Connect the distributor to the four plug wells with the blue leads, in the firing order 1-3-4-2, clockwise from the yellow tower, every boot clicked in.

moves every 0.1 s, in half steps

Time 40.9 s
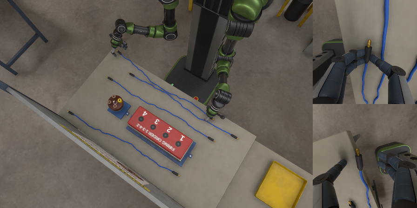C571 R410868484502600502573497569073t500448646i512538646m488538647e503839501 L565868354502600502433502426008t500518643i512493646m488494645e592839446

R500478500498498501500
R501464502493498507500t500501500
R505458504486498512500t500504500
R510456507479498519500t500506500
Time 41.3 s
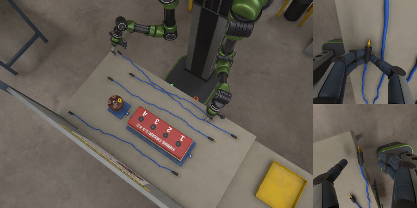C571 R410862484498600497572504569071t500450646i512538646m488538647e504839501 L565868354502600502433502426008t500518643i512493646m488494645e592839446

R511458509476498525500t500507500
R511466509474500526500t500507500
R510474507477500523500t500507500
R509486506484502519500t500506500
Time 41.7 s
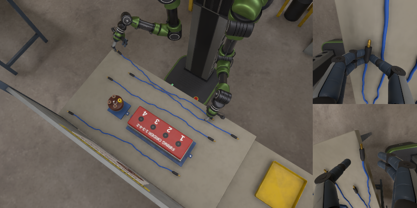C571 R411857485484597484570523568062t500458646i512538646m488538647e512838500 L565868354502600502433502426008t500518643i512493646m488494645e592839446

R506492505489500513500
R504496502
hold
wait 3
R501504502502500496500t500505500i500495500m500495500
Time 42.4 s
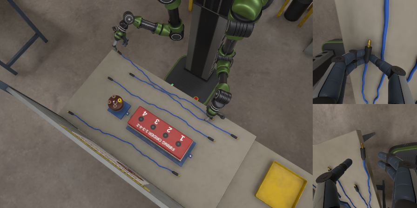C571 R412856485480596481569528567060t500461646i512538646m488538647e515838499 L565868354502600502433502426008t500518643i512493646m488494645e592839446

R501510502509500491500
R501522502517500483500t500505500i500495500m500495500
R503532500524500475500t500505500i500495500m500495500
R503540500528502470500t500505500i500495500m500495500
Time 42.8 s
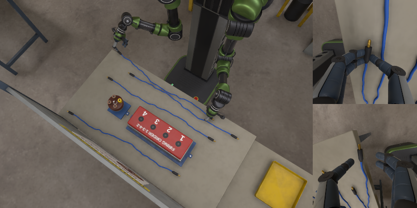C571 R412860486488598488571517569049t500467646i512533646m488532647e512838500 L565868354502600502433502426008t500518643i512493646m488494645e592839446

R503540500526504472500t500506500i500495500m500495500
R503538500521504478500t500506500i500495500m500495500
R503534500512502486500t500506500i500495500m500495500
R503528500t500506500i500495500m500495500
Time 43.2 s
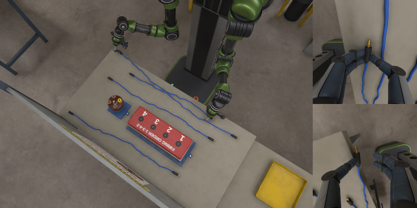C571 R413866486501600501573498568036t500474646i512527646m488526647e506839501 L565868354502600502433502426008t500518643i512493646m488494645e592839446

R501520502t500506500i500495500m500495500
Rt500506500i500495500m500495500
Rt500506500i500495500m500495500
Rt500506500i500495500m500495500
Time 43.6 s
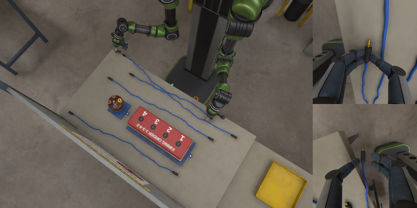C571 R413869486502600501573497568023t500481646i512521646m488521647e506839501 L565868354502600502433502426008t500518643i512493646m488494645e592839446

R502500499t500506500i500495500m500495500
Rt500506500i500495500m500495500
Rt500506500i500495500m500495500
Rt500506500i500495500m500495500
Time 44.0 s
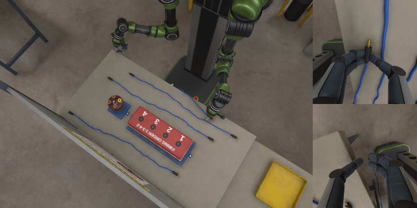C571 R413869486502600501573497568010t500488646i512515646m488515647e506839501 L565868354502600502433502426008t500518643i512493646m488494645e592839446

Rt500506500i500495500m500495500
Rt500505500i500495500m500495500
Ri500495500m500495500
Ri500495500m500494500
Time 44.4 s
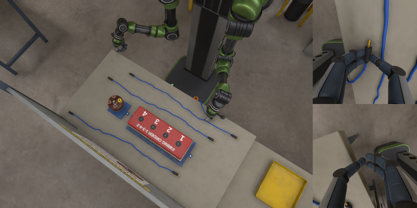C571 R413869486502600501573497568000t500494646i512510647m488509647e506839501 L565868354502600502433502426008t500518643i512493646m488494645e592839446

Ri500495500m500495500
Rt500504498i500498499m500497499
Rt500510494i500493496m500492496
Rt500516490i500488494m500488493
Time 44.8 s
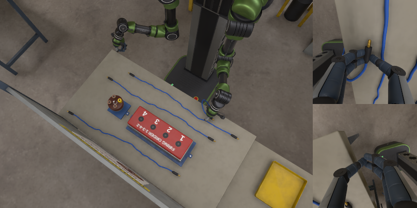C571 R413869486502600501573497568000t500497645i512506646m488505646e506839501 L565868354502600502433502426008t500518643i512493646m488494645e592839446

Rt500518489i500486493m500485492
Rt500511495i500492497m500491496
Rt500504499i500497499m500497499
Rt500498501i500502501m500501501
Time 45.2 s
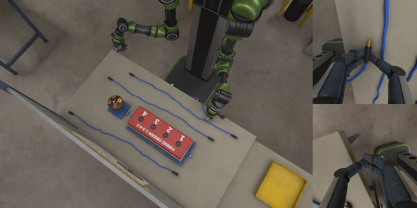C571 R413869486502600501573497568000t500499644i512504645m488504646e506839501 L565868354502600502433502426008t500518643i512493646m488493645e592839446

hold
hold
hold
hold
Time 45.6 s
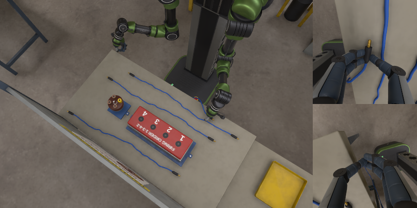C571 R413869486502600501573497568000t500497644i512506646m488505646e506839501 L565868354502600502433502426008t500518643i512493646m488493645e592839446

hold
Ri500499500
hold
hold
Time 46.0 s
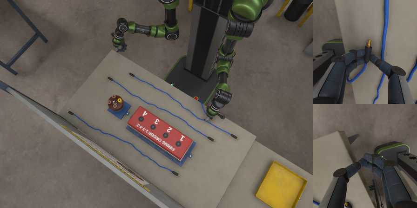C571 R413869486502600501573497568000t500497644i512506646m488505646e506839501 L565868354502600502433502426008t500518643i512493646m488493645e592839446

hold
hold
hold
Rt500501500m500499500
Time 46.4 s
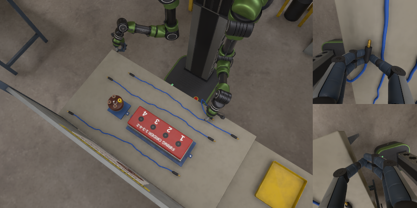C571 R413869486502600501573497568000t500497644i512506646m488505646e506839501 L565868354502600502433502426008t500518643i512493646m488493645e592839446

Rm500499500
Rm500499499
hold
hold
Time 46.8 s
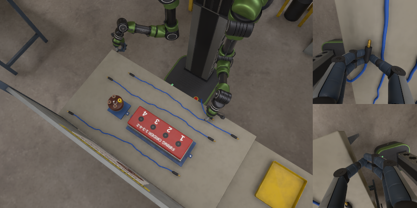C571 R413869486502600501573497568000t500497645i512506646m488505646e506839501 L565868354502600502433502426008t500518643i512493646m488493645e592839446

hold
hold
hold
hold
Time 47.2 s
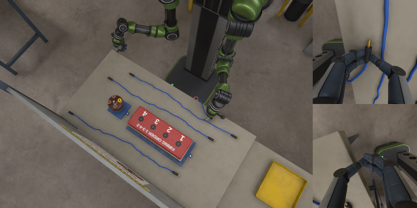C571 R413869486502600501573497568000t500497644i512506646m488505646e506839501 L565868354502600502433502426008t500518643i512493646m488493645e592839446

hold
hold
hold
hold
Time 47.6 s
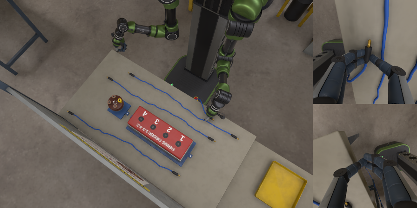C571 R413869486502600501573497568000t500497644i512506646m488505646e506839501 L565868354502600502433502426008t500518643i512493646m488493645e592839446

hold
hold
hold
hold
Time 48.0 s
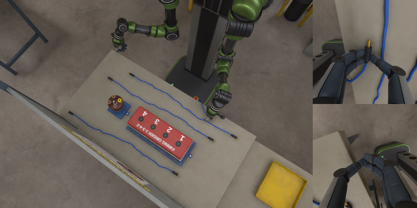C571 R413869486502600501573497568000t500497644i512506646m488505646e506839501 L565868354502600502433502426008t500518643i512493646m488493645e592839446

hold
hold
hold
hold
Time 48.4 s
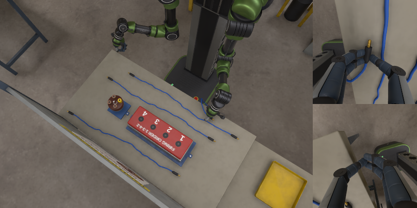C571 R413869486502600501573497568000t500497644i512506646m488505646e506839501 L565868354502600502433502426008t500518643i512493646m488493645e592839446

hold
hold
hold
hold
